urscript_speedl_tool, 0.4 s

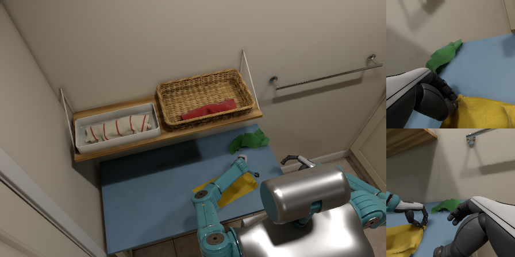R 422 1284 728, -82 57 -10, -19 -10 98, 59, tips 15 10 125, 21 84 125, 4 84 125. L 212 1372 786, 1 100 1, -18 1 -98, 0, tips 16 -45 121, 20 -58 124, 4 -55 123. Base. Camera 1386, -3 79 61, 100 3 0

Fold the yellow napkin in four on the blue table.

speedl(in_tool([0.000, 0.000, 0.000, 0.00, 0.00, 0.00]), a=5) # right
rq_move(97) # right
set_thumb([0.000, 0.000, 0.000]) # right
set_index([0.000, 0.000, 0.000]) # right
set_middle([0.000, 0.000, 0.000]) # right
speedl(in_tool([0.001, 0.005, -0.002, 0.00, 0.00, 0.00]), a=5) # left
rq_move(255) # left
set_thumb([0.004, -0.035, -0.022]) # left
set_index([0.000, 0.026, -0.014]) # left
set_middle([0.002, 0.015, -0.009]) # left
set_base([0.000, 0.000, 0.000])
